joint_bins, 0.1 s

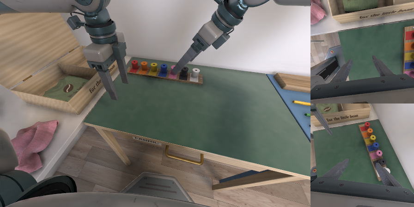R joints 122 38 -99 117 -73 63 21, 552 -54 956, 26 40 -88, 85 -53 1, 108. L joints 121 43 -93 128 118 -90 -13, 428 177 913, 0 0 -100, 99 -12 0, 80. Torso joints 471. Base. Camera 131 10 1193, 64 8 -76, 12 -99 0

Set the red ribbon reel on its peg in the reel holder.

130 131 127 131 129 128 127 215 128 128 128 128 128 128 128 160 129 128 128 128
